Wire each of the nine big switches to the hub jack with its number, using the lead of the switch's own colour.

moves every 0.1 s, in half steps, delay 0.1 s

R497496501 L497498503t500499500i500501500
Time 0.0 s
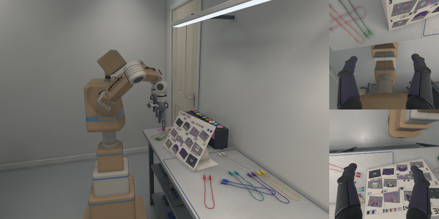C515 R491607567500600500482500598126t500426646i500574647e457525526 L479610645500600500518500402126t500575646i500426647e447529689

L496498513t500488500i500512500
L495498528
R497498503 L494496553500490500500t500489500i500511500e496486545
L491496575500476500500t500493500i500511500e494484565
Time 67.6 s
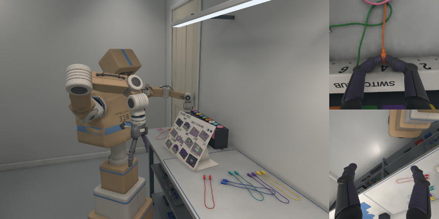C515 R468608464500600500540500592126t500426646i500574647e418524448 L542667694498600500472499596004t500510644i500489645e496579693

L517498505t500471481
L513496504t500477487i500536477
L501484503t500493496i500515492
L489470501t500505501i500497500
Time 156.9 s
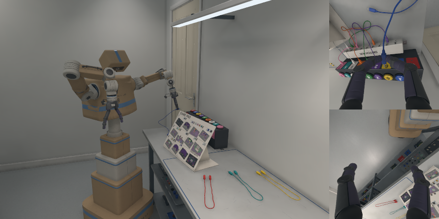C515 R416608575500600500556500583126t500426646i500574647e363524569 L524624721523596482495520598003t500510645i500490646e492552785

L501608511517478526500
L502610507516480524500
L503614503512484521500
L504600501507490513500
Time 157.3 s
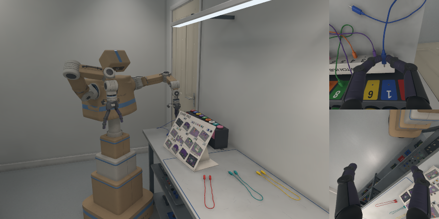C515 R416608575500600500556500583126t500426646i500574647e363524569 L525649724505600498476504597003t500510645i500490646e500557772

L501584503502494507500
L503556503501496503500
L505534504
L502512501499500497500
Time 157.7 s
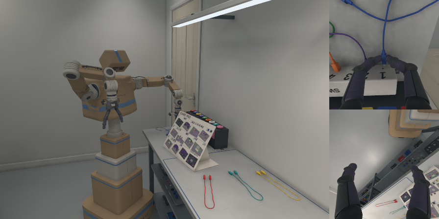C515 R416607575500600500556500583126t500426646i500574647e363524569 L526666724499600501472499596003t500510645i500490646e504566764

hold
L498496499
hold
hold
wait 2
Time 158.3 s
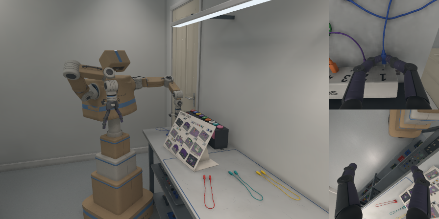C515 R416608575500600500556500583126t500426646i500574647e363524569 L526668724500600500472500596003t500510645i500490646e504567764

L498494499
hold
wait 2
L500498500
L505498497
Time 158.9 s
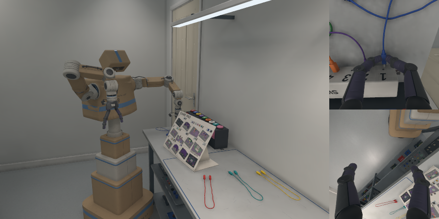C515 R416608575500600500556500583126t500426646i500574647e363524569 L526667724500600500472500596003t500510645i500490646e504567764

L508498496
L509498499
L508498502
L507498504
